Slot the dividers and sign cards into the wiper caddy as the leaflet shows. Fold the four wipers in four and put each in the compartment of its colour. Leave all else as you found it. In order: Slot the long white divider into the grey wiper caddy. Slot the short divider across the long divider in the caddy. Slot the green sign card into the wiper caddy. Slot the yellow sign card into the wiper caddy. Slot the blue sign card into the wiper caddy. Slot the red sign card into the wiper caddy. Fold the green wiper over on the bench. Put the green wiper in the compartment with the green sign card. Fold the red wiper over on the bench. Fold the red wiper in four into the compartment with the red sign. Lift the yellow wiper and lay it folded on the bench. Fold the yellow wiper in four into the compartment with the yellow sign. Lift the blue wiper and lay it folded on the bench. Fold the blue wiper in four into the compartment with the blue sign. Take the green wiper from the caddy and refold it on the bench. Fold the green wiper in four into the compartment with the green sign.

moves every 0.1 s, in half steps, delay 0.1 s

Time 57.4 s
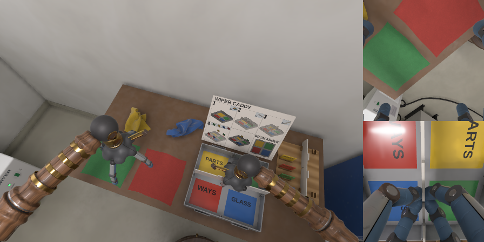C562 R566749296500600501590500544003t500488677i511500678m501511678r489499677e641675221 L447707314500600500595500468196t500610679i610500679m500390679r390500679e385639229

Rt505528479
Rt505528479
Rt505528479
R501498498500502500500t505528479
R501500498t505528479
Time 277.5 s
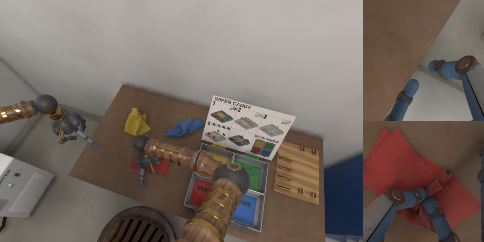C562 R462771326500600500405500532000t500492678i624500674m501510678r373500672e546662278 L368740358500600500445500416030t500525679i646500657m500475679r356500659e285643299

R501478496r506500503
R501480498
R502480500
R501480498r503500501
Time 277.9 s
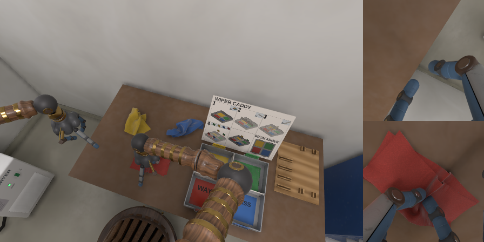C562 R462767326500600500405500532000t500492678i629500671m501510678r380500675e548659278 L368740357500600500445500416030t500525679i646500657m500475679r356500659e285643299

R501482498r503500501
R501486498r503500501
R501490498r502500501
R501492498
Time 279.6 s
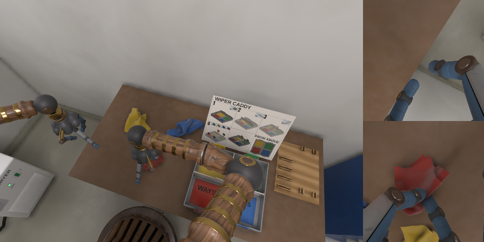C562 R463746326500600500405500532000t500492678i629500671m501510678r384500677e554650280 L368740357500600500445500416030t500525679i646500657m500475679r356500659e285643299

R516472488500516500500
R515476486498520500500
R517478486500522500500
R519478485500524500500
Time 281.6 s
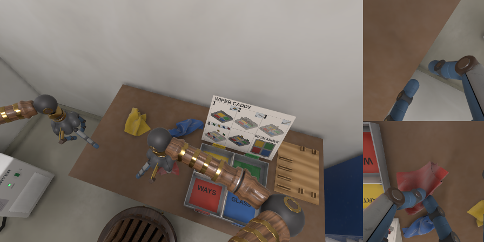C562 R488722309499600500460499592000t500493678i629500671m501510678r384500677e576651249 L368740357500600500445500416030t500525679i646500657m500475679r356500659e285643299

R538492470500522498500
R538494469498522500500
R540494468498520500500
R540496468500520500500
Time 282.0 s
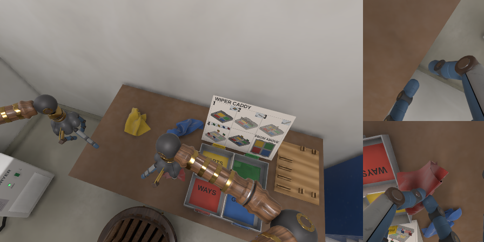C562 R497721303499600500477500597000t500493678i629500671m501509678r384500677e580652238 L368740357500600500445500416030t500525679i646500657m500475679r356500659e285643299

R540498468500520500500
R540498468500520500500
R540496468500520498500
R540496468500520498500
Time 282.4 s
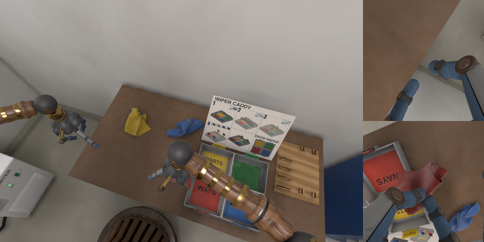C562 R506720296499600500492500600000t500492678i629500671m501509678r384500677e584652224 L368740357500600500445500416030t500525679i646500657m500475679r356500659e285643299

R540498468498520500500
R540498468498520500500
R538498469500520500500e507492449
R538496469500522498500e509490449
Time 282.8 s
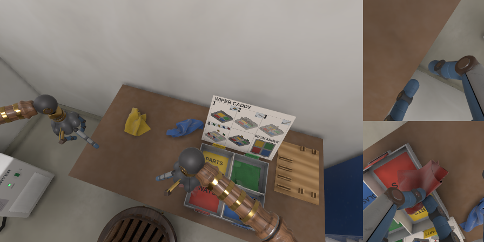C562 R515720290499600500508500600000t500492678i629500671m501509678r384500677e585651211 L368740357500600500445500416030t500525679i646500657m500475679r356500659e285643299

R540496468500522498500
R538498469500520500500
R534498471498520500500
R531500474498520500500
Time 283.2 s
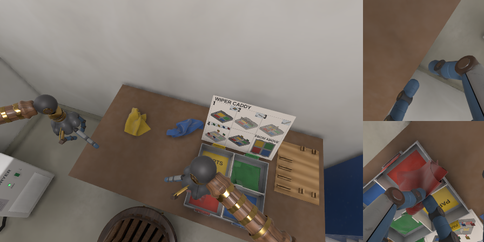C562 R523719283500600500524500597000t500493678i629500671m501509678r384500677e586649198 L368740357500600500445500416030t500525679i646500657m500475679r356500659e285643300

R533506476500512500500
R535512475
R531516476
R526516481
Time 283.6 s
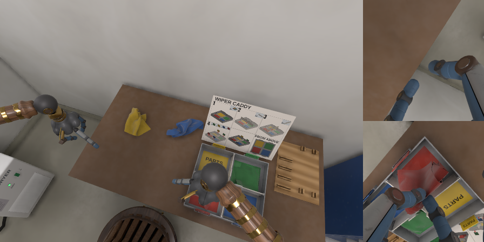C562 R531721278499600500531500595000t500493678i629500671m501509678r384500677e585648188 L368740357500600500445500416030t500525679i646500657m500475679r356500659e285643300

R520512487500502498500
R510508491
R505504495
hold
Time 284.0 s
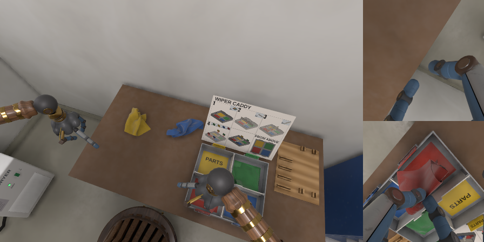C562 R535724276500600500532500595000t500493678i629500671m501509678r384500677e585647185 L368740357500600500445500416030t500525679i646500657m500475679r356500659e285643300

hold
hold
hold
hold
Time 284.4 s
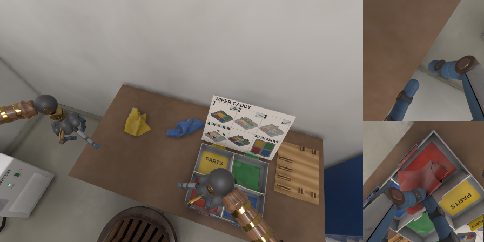C562 R535724276500600500532500595000t500493678i629500671m501509678r384500677e585647185 L368740357500600500445500416030t500525679i646500657m500475679r356500659e285643300

hold
hold
hold
hold
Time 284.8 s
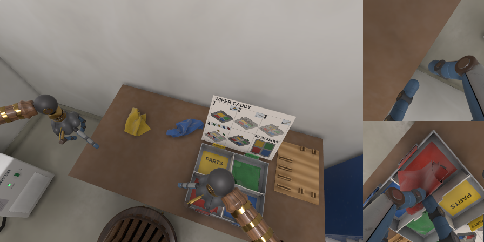C562 R535724276500600500532500595000t500493678i629500671m501509678r384500677e585647185 L368740357500600500445500416030t500525679i646500657m500475679r356500659e285643300

hold
hold
hold
hold
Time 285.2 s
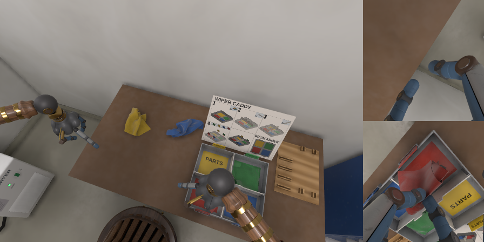C562 R535724276500600500532500595000t500493678i629500671m501509678r384500677e585647185 L368740357500600500445500416030t500525679i646500657m500475679r356500659e285643300

hold
R496498499500496502500
R492498502500494502500
R487498505500490500500
R481498507500482500500
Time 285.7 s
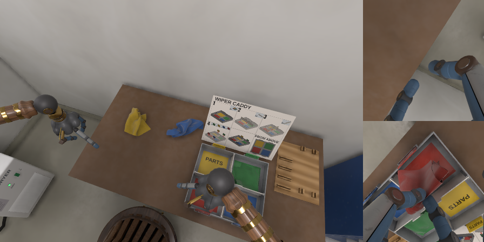C562 R534724277499600500529500596000t500493678i629500671m501509678r384500677e585647187 L368740357500600500445500416030t500525679i646500657m500475679r356500659e285643300

R476496510502478500500
R474496510502476500500
R472496511500476500500
R472496511500476500500
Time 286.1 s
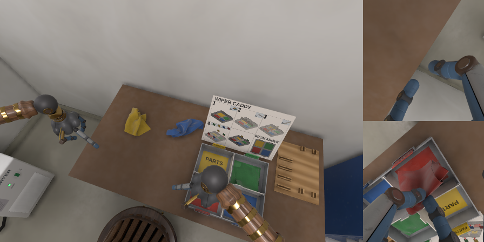C562 R528723279500600500511500599000t500493678i629500671m501509678r384500677e587646194 L368740357500600500445500416030t500525679i646500657m500475679r356500659e285643300

R472496511500474500500
R474498510500474500500
R474498510500476500500
R472496511500476500500
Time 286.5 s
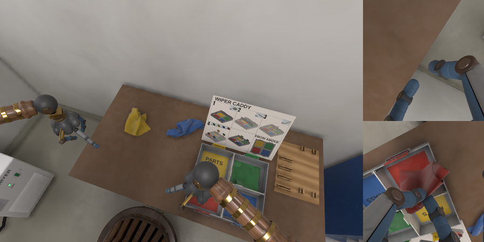C562 R522723282500600500492500600000t500493678i629500671m501509678r384500677e588644203 L368740357500600500445500416030t500525679i646500657m500475679r356500659e285643300

R472496511500476502500
R472496511500476502500
R472496511502474500500e505488546
R472496511502474500500
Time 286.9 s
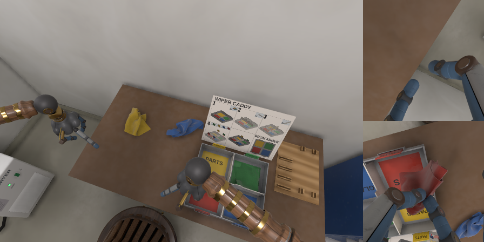C562 R516722285500600500473500596000t500493678i629500671m502509678r384500677e589643213 L368740357500600500445500416030t500525679i646500657m500475679r356500659e285643300

R474496510500476500500
R473496508498476500500
R473498508500474500500
R474498510500474500500
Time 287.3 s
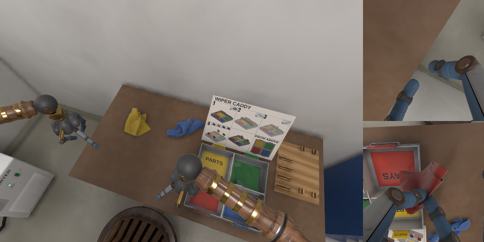C562 R509722288500600500454500589000t500493678i629500671m502509678r384500677e589641222 L368740357500600500445500416030t500525679i646500657m500475679r356500659e285643300

R476498510500476502500
R478500509500476502500
R478502509502476500500
R478502509502474500500m498460466
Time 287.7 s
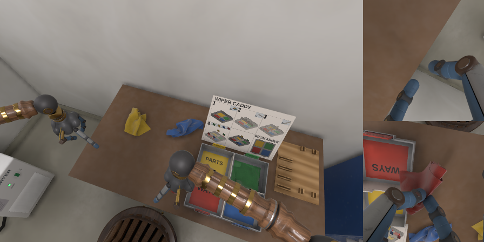C562 R504722290500600500438500578000t500493678i629500671m502510679r384500677e588640231 L368740357500600500445500416030t500525679i646500657m500475679r356500659e285643300

R474504510500474500500
R468506514500476500500
R463510517500476502500
R459516518500474502500
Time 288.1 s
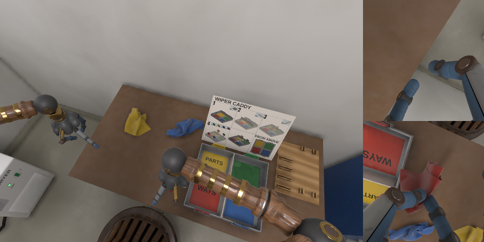C562 R497723294500600500424500565000t500493678i629500671m502510679r384500677e585640241 L368740357500600500445500416030t500525679i646500657m500475679r356500659e285643300

R459520518502474500500
R461522517502476500500
R463522519500476500500
R467522516500476500500
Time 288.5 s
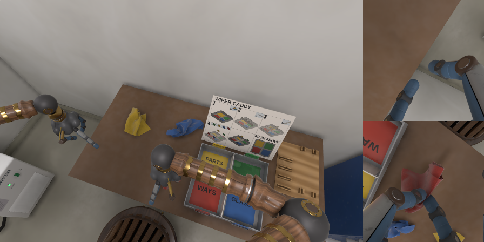C562 R488728298500600500413500549000t500493678i629500671m502510679r384500677e579642253 L368740357500600500445500416030t500525679i646500657m500475679r356500659e285643299

R471520515502478501500
R474516512502482501500
R481512507500486500500
R488506503500492500500
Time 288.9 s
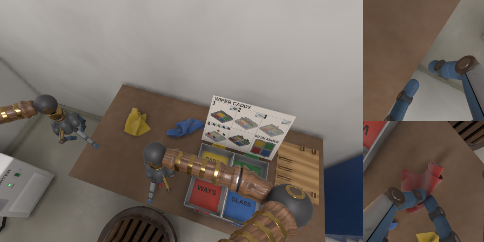C562 R481733302500600500406500534000t500493678i629500671m502510679r384500677e574643260 L368740357500600500445500416030t500525679i646500657m500475679r356500659e285643299

hold
R501500498
hold
hold
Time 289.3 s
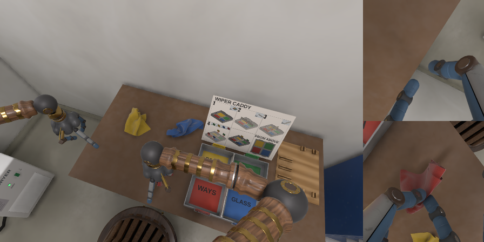C562 R480733302500600500405500532000t500493678i629500671m502510679r384500677e574643260 L368740357500600500445500416030t500525679i646500657m500475679r356500659e285643299

hold
R500498498500498500500
hold
R501500498
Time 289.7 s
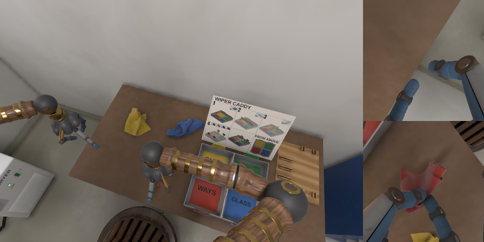C562 R480733302500600500405500531000t500493678i629500671m502510679r384500677e574643261 L368740357500600500445500416030t500525679i646500657m500475679r356500659e285643299

R505502497
R507504494
R511510493
R513514493
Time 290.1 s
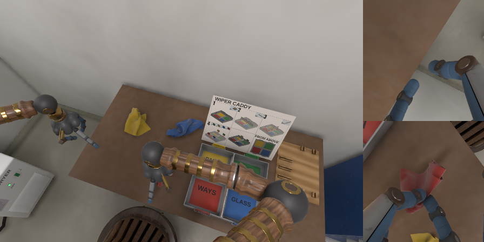C562 R481734302500600500405500531000t500493678i629500671m502510679r384500677e575644259 L368740357500600500445500416030t500525679i646500657m500475679r356500659e285643299

R517518492e508496490
R519520492
R521522493
R521522491
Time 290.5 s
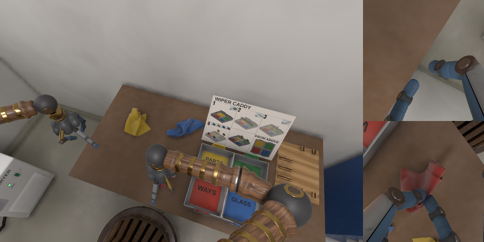C562 R485739301500600500405500531000t500493678i629500671m502510679r384500677e576643256 L368740357500600500445500416030t500525679i646500657m500475679r356500659e285643299

R522520491
R522518491
R522518491
R524518490
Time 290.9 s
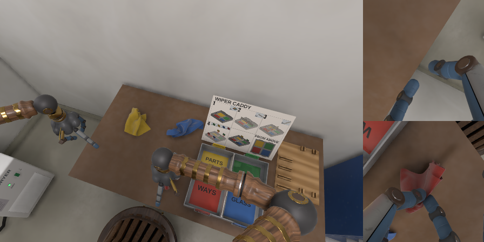C562 R489744300500600500405500531000t500493678i629500671m502510679r384500677e578644252 L368740357500600500445500416030t500525679i646500657m500475679r356500659e285643299

R524516488
R524514488
R526514490
R526514490
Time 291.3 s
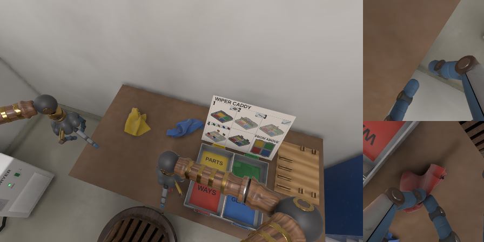C562 R495747298500600500405500531000t500493678i629500671m502510679r384500677e581643248 L368740357500600500445500416030t500525679i646500657m500475679r356500659e285643299

R526514490
R526512490
R526510488
R526510488
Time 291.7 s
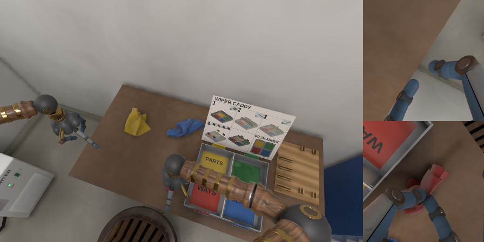C562 R501750296500600500405500531000t500493678i629500671m502510679r384500677e583642243 L368740357500600500445500416030t500525679i646500657m500475679r356500659e285643299

R528508487
R528506487
R528504487
R528502489
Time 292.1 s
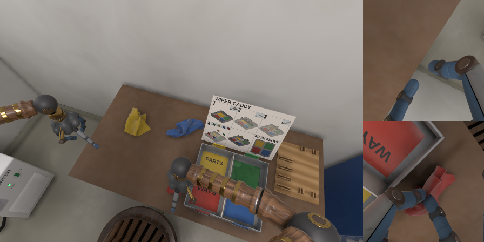C562 R507752294500600500405500531000t500493678i629500671m502510679r384500677e586640238 L368740357500600500445500416030t500525679i646500657m500475679r356500659e285643299

R530500489
R530502487
R528502487
R528500487
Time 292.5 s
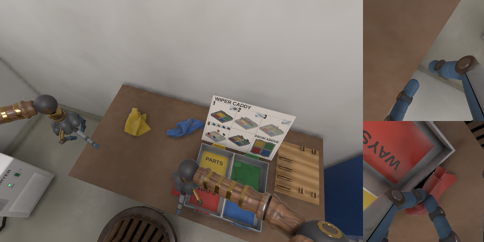C562 R513753292500600500405500531000t500493678i629500671m502510679r384500677e588637234 L368740357500600500445500416030t500525679i646500657m500475679r356500659e285643299

R528500487
R528502489
R528502489
R528500489
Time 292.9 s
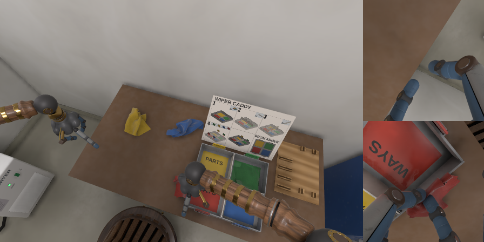C562 R520753290500600500405500531000t500493678i629500671m502510679r384500677e590634229 L368740357500600500445500416030t500525679i646500657m500475679r356500659e285643299

R530500489e509482486
R530500487e509482486
R528500487e507484488
R528500487
